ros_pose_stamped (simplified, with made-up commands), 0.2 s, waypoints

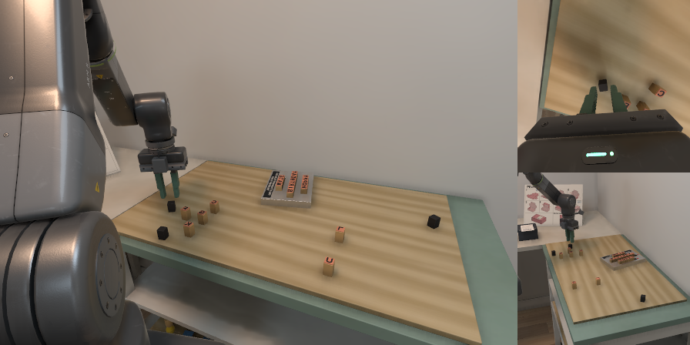R 541 153 66, 0 0 -100, 25 -97 0, 25. Camera -87 -232 423, 89 20 -41, 20 -98 -4
pose: {position: {x: 0.5405, y: 0.1530, z: 0.0659}, orientation: {x: 0.992, y: 0.126, z: 0.002, w: 0.001}}
gripper: {position: 0.0248}

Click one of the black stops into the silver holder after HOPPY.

pose: {position: {x: 0.5410, y: 0.1532, z: 0.0640}, orientation: {x: 0.991, y: 0.132, z: 0.002, w: 0.001}}
